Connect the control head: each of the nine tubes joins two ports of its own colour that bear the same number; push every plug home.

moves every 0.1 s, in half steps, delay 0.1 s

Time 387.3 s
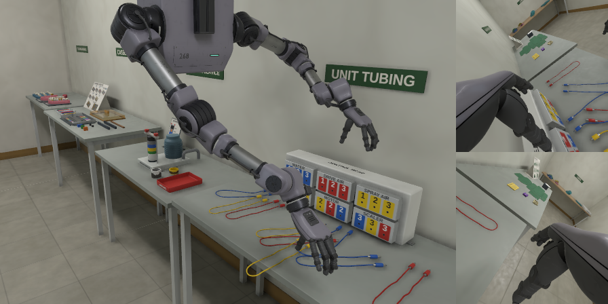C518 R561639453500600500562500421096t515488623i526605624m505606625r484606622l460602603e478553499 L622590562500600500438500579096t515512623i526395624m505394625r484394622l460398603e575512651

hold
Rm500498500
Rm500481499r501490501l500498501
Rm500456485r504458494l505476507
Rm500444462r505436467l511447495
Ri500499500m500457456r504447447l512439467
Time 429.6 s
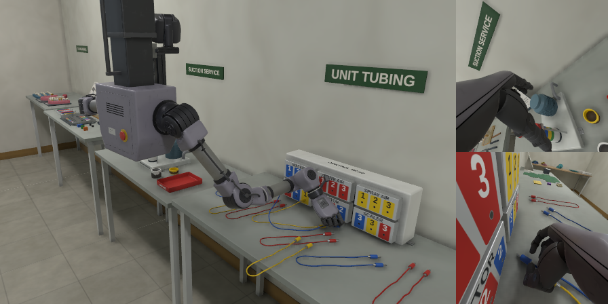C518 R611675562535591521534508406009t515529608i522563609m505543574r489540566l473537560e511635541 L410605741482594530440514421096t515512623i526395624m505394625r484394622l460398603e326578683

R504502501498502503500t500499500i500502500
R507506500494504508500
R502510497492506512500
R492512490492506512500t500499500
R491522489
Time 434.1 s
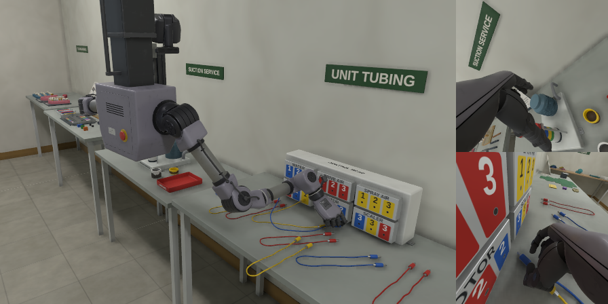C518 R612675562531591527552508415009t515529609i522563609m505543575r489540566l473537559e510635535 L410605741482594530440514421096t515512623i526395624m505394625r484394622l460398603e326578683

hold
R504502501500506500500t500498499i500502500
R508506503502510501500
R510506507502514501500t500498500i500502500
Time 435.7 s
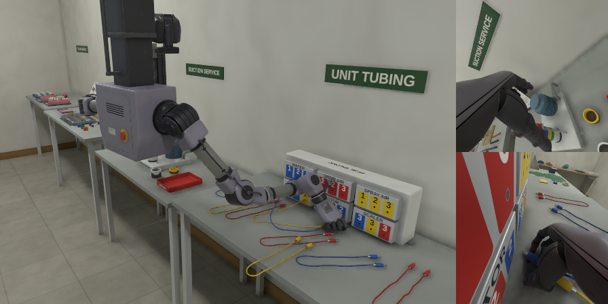C518 R615681564534591522539508408007t516531608i522563609m505543575r489540566l473537559e513633545 L410605741482594530440514421096t515512623i526395624m505394625r484394622l460398603e326578683

Ri500495500
Rt500500499i500497499m500500499
Rt501504498i500494497m500500497r500500497l500500498
Rt501508496i499492495
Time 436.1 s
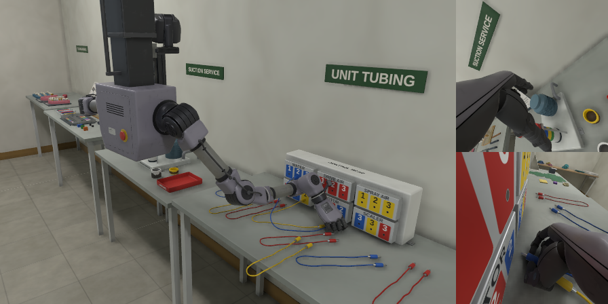C518 R615681564534592522539508408004t516532608i522559609m505543574r489540566l473537559e513633545 L410605741482594530440514421096t515512623i526395624m505394625r484394622l460398603e326578683

Rt501506498i500494497m500500497r500500497l500500497
Ri500496499m500500497r500500497
Rt501502500i500497499m500500497r500500497l500500498
Rm500500497l500500498
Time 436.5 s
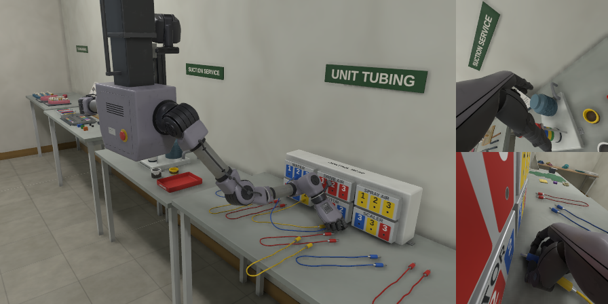C518 R615681564534592522539508408002t515534607i522558609m505543570r489540562l473537556e513633545 L410605741482594530440514421096t515512623i526395624m505394625r484394622l460398603e326578683

Rt501503499i500496498m500500497r500501497l500500498
R498498499i500497499m500500497l500500498
R497480498501496498500i500496499m500500497r500501497l500501498
R494460498502492497500m500500497r500501498l500501498
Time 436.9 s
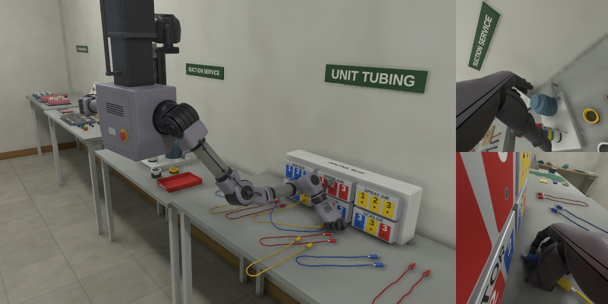C518 R615680564533592522539508408002t515533607i522558609m505543566r488541558l473538554e513633545 L410605741482594530440514421096t515512623i526395624m505394625r484394622l460398603e326578683

R494462501502486497500t501504499i500495498
R494478506502480497500
R494492508504478498500m500501499r500501499l500501499
R496498509505480496500
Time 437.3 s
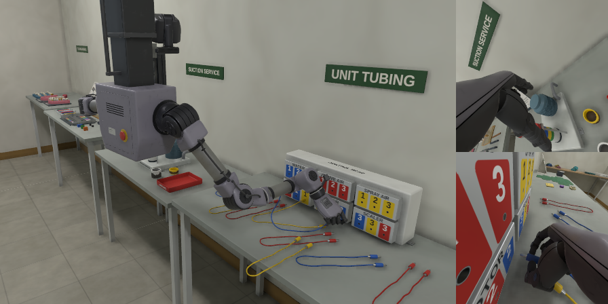C518 R613674564533590528549509413002t515533607i522558609m505544564r488542557l473538552e511635539 L410605741482594530440514421096t515512623i526395624m505394625r484394622l460398603e326578683

R502498508503484495500
R505500511502486497500
R505500511
hold
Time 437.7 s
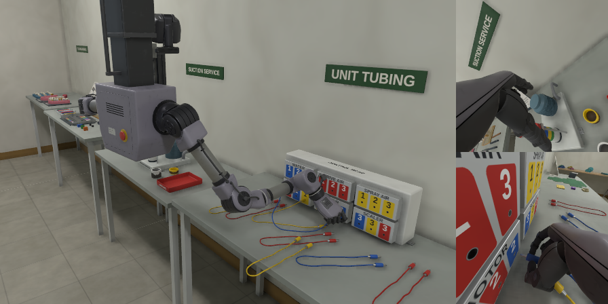C518 R614674567531589533559509420003t515533607i522558609m505544563r488543556l472539552e510636535 L410605741482594530440514421096t515512623i526395624m505394625r484394622l460398603e326578683

R502500501500498500500
R500500500
hold
hold
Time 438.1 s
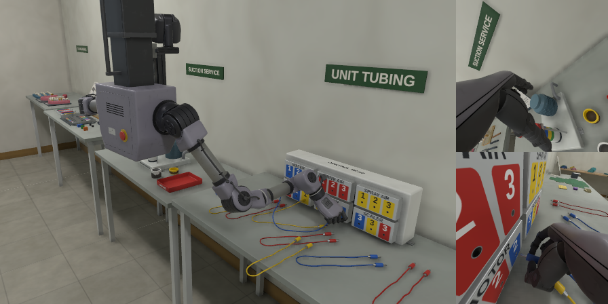C518 R614674567531589534559509420003t515533607i522558609m505544563r488543556l472539552e510635535 L410605741482594530440514421096t515512623i526395624m505394625r484394622l460398603e326578683

R502500504499500502500
R507498507498498503500
R511498509
R512500508
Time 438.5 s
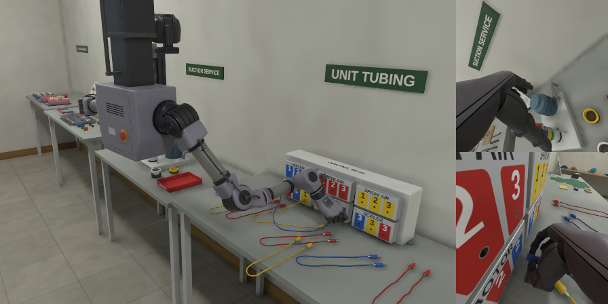C518 R615674568530590533560509421003t515533607i522558609m505544563r488543556l472539552e511635537 L410605741482594530440514421096t515512623i526395624m505394625r484394622l460398603e326578683

R508500506
R505500503
hold
hold
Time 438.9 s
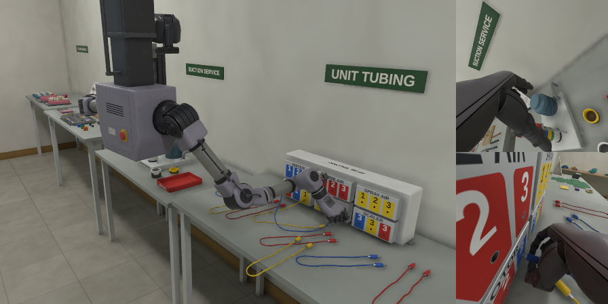C518 R616674569529590533560509421003t515533607i522558609m505544563r488543556l472539552e512634538 L410605741482594530440514421096t515512623i526395624m505394625r484394622l460398603e326578683

hold
R503500502502504497500t502508497i499491495m500500501r500500501
R506500506504508493500t503513495i499487492
R508498513507512493500t504517493i499484490l500501500
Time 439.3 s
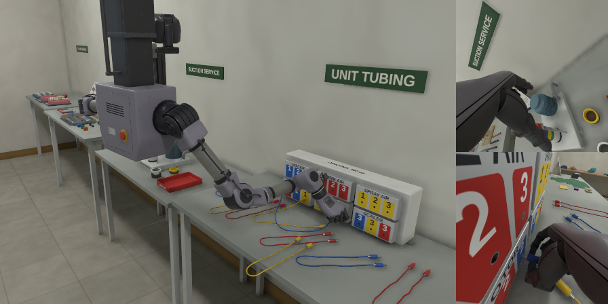C518 R616674569532589533559509420002t515534607i522557609m505544564r488543556l472539552e512634539 L410605741482594530440514421096t515512623i526395624m505394625r484394622l460398603e326578683

R510494521508516491500t504519491i498482488m500500499
R511490527508518491500t505521489i498479485r500500499
R514488533508516491500t506523486i498476482l500500499
R515488534510510492500t507526483i498473478
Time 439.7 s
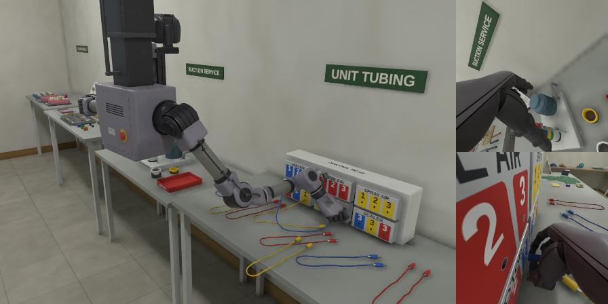C518 R618673571540586533549510414000t513537606i522558609m505544563r488543557l472540552e511634542 L410606740482594530440514421096t515512623i526395624m505394625r484394622l460398603e326578683

R519486539510506492500t509527481i498471475
R519486537507502493500t510527482
R518486534t511525483
hold
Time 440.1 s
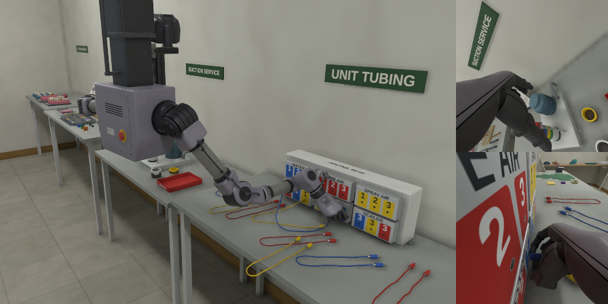C518 R618673572544583534545512411000t510541605i522560609m505545563r488543556l472540551e512634545 L410606740482594530440514421096t515512623i526395624m505394625r484394622l460398603e326578683

hold
hold
R507492514t510521486i498471479l500500501
R500500500t507509495i498482490m500498503r500499504l500499504
R496502495t505494502i500497498m500500506r500500506l501498507
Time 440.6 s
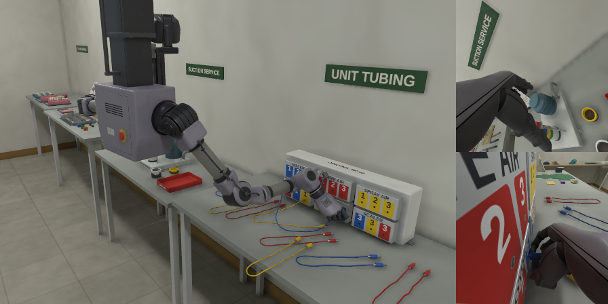C518 R618673572545583534545512411000t510541605i522560609m505545563r488543556l472540551e511634545 L410606740482594530440514421096t515512623i526395624m505394625r484394622l460398603e326578683

R494500494500500500500t503489503i500504500m500501508r500498509l500499506
R490500493499504502500t504489503m500501507r500498508l500499505
R487500491498510503500t503491502i501504500m500500505r500498506
R485500487498512503500t501497500i500502500m500499503r500499504
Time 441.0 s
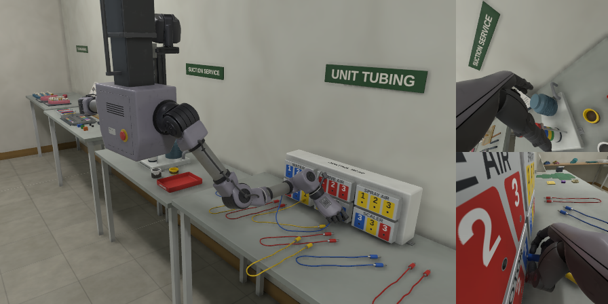C518 R617673571545582534545512411007t514531608i522563609m505545571r489541565l473538558e510636542 L410605741482594530440514421096t515512623i526395624m505394625r484394622l460398603e326578683

R486498488498514503500t500500499i500501500m500499502
R486500488496514502500t499502499i500499500r500500501
R489500491496512502500r500500498
R494500494498506503500
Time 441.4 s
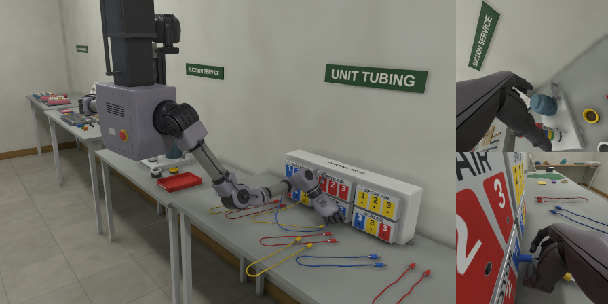C518 R614673568547584528536511407010t515528608i522564609m505543574r489540569l473538559e509636542 L410605741482594530440514421096t515512623i526395624m505394625r484394622l460398603e326578683

hold
hold
Ri500498500
Rt500504500i499495500
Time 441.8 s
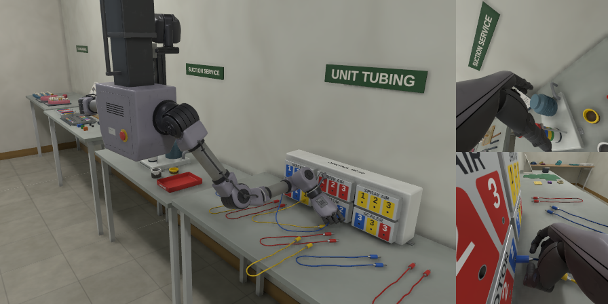C518 R614673567546585526533511406009t515529608i522563609m505543574r489540567l473538559e509636543 L410605741482594530440514421096t515512623i526395624m505394625r484394622l460398603e326578683

hold
Rt500504500i499495500
Rt500503500i499495500
Ri499495500
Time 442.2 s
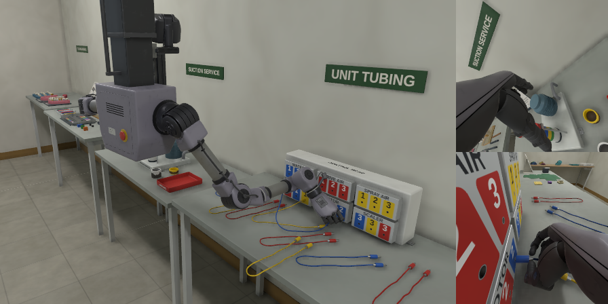C518 R614673567546585526533511406002t515533608i522558610m505543574r489540567l473538559e509636543 L410605741482594530440514421096t515512623i526395624m505394625r484394622l460398603e326578683

Rt500498500i499495500
Rt501501499i500497498
Rt502508496i500492494m500500498r500500498l500500498
R499500502t502516493i499488491m500500497r500500497
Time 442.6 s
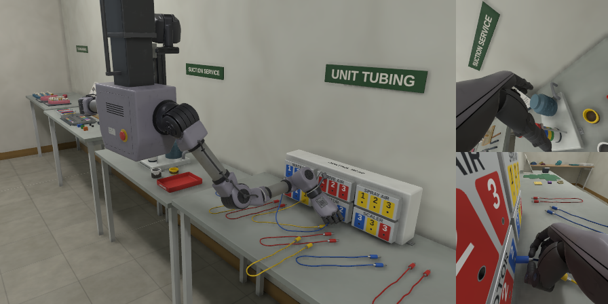C518 R614673567546585526533511406001t515532608i522554610m505543574r489540567l473538559e509636542 L410605741482594530440514421096t515512623i526395624m505394625r484394622l460398603e326578683

Rt503517492i499486490m500500497r500500497l500500497
Rt503518491i499484490m500500497r500500497
Rm500500497r500500497l500500498
Rm500500497r500500497l500500498
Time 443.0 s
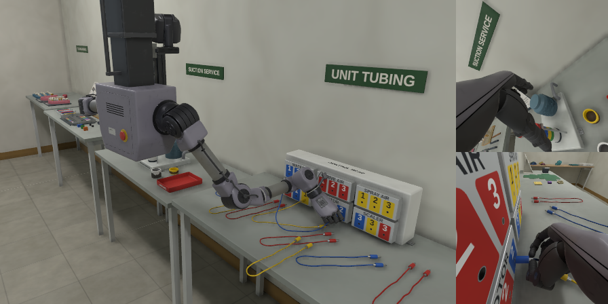C518 R614673567546585526533511406000t514537607i521554609m505543570r489540563l473538556e509636543 L410605741482594530440514421096t515512623i526395624m505394625r484394622l460398603e326578683

Ri499484489m500500497r500500497l500500498
hold
R499500502t504515492m500500497r500501497l500501498
R501500503
R506498506m500500497r500501498l500501498
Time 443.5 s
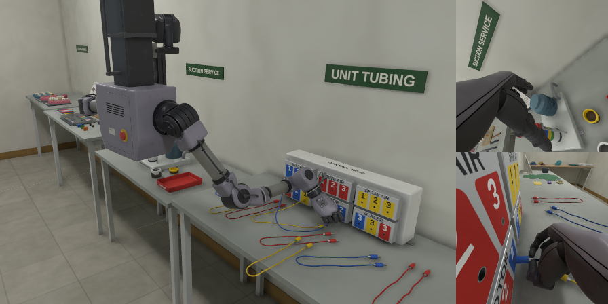C518 R614673567546585526533511406000t514537607i521554610m505543567r489540559l473538554e509636543 L410605741482594530440514421096t515512623i526395624m505394625r484394622l460398603e326578683

R508494513
R514492519i499483489m500501498r500501499l500501499
R517488521
R518486524
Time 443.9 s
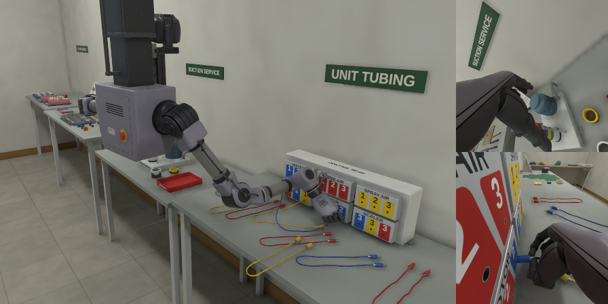C518 R614673567546585525532511406000t514540606i521554611m505544564r488541557l472539552e510635544 L410606740482594530440514421096t515512623i526395624m505394625r484394622l460398603e326578683

R521484526m500501499r500501499l500501499
hold
R521484526
hold
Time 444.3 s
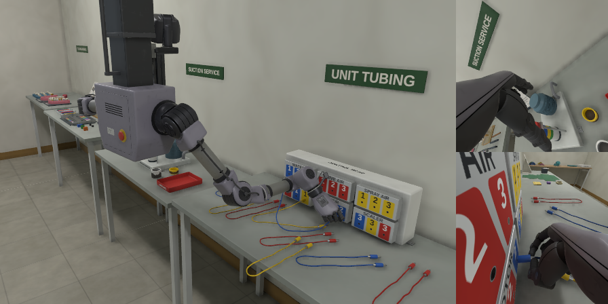C518 R615673568545586525532510406000t513540606i522555611m505545562r488542556l472540551e511634546 L410606740482594530440514421096t515512623i526395624m505394625r484394622l460398603e326578683

hold
R522484529
R522484532
hold
hold
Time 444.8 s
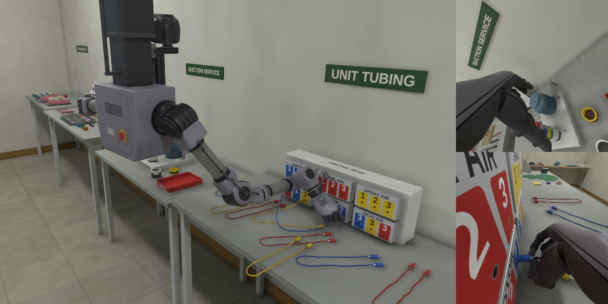C518 R615673568545586524531510406000t513541606i522555611m505545562r488542556l472541551e511634547 L410606740482594530440514421096t515512623i526395624m505394625r484394622l460398603e326578683

hold
R522486532
R523488534
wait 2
R524486533
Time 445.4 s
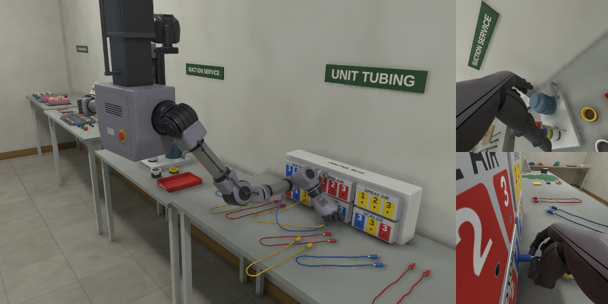C518 R615673568546586524531510406000t513541605i522556611m505545562r488542556l472541551e512634547 L409606739482594530440513421096t515512623i526395624m505394625r484394622l460398603e326578683

hold
R522488532t505511495
R514492519t504506498i499487492m500499503r500500502l500499502
R506496506t503496501i500499497m500498507r500498506l501497505
R501498503t503488503i501507499m500500508r500499507l500498505
R499496502t502495503i500500499m500500509r500500507l501498506
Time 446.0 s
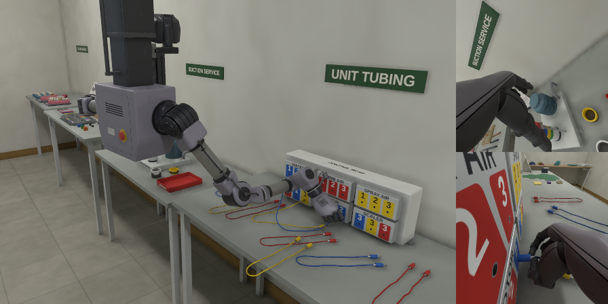C518 R615673568546585526532511406000t513541606i522556610m505544565r488542558l472539553e511635545 L410606740482594530440514421096t515512623i526395624m505394625r484394622l460398603e326578683

R493482496t502493503i500503500m500500506r500499505l500500505
R484472484t501495501i501504500
R471468475496498507500
R466474472492498512500i500503500
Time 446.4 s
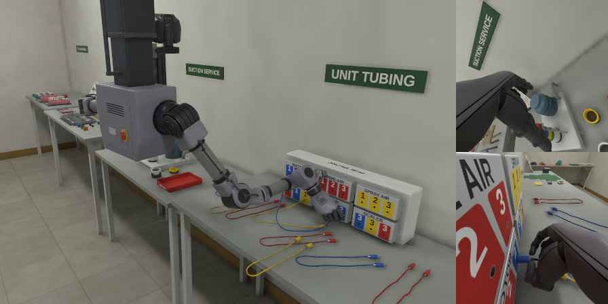C518 R613670567546585526533511406004t516532609i522560609m505544574r489540565l473538559e509636542 L410605741482594530440514421096t515512623i526395624m505394625r484394622l460398603e326578683

R471484478491498513500t499499500
R481494485492498512500
R491498492
R497500498
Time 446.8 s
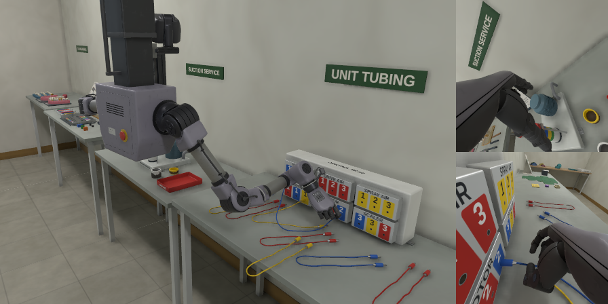C518 R607667562539589522534509406009t515529608i522563609m505543574r489540566l473538560e508636536 L410605741482594530440514421096t515512623i526395624m505394625r484394622l460398603e326578683

hold
hold
R500500500 B499496500
B497485502
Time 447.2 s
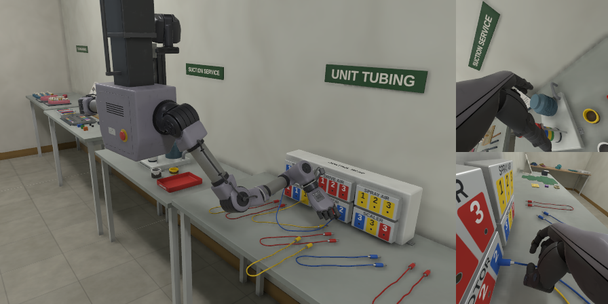C518 R606667562538590522534508406009t515529609i522563609m505543574r489540566l473538560e508636536 L410605741482594530440514421096t515512623i526395624m505394625r484394622l460398603e326578683

B495472504
B494467505
B495474503
hold
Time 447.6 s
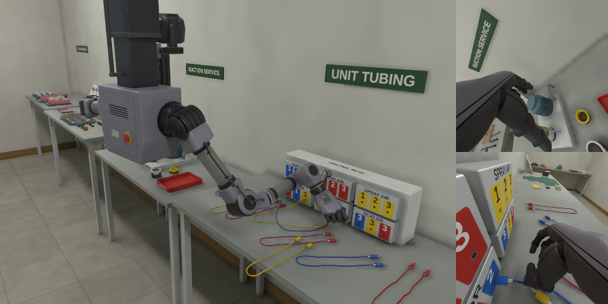C518 R613666554538590522535508407009t515529609i522563609m505543574r489540566l473538560e514636529 L415606731482594530441514421096t515512623i526395624m505394625r484394622l460398603e330578675

hold
hold
hold
R503498495499500502500
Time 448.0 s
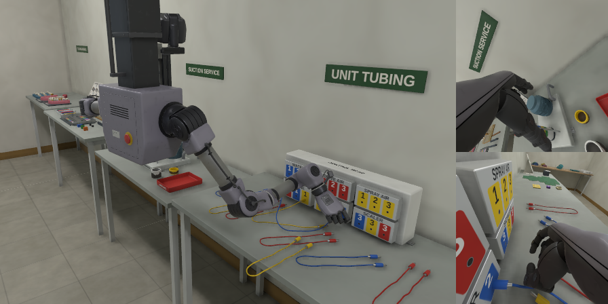C518 R613667554538590522535509407009t515529609i522563609m505543574r489540566l473538560e516636527 L415605731482594530441514421096t515512623i526395624m505394625r484394622l460398603e332578672

hold
hold
R477502492500496500500
R451504479500492500500
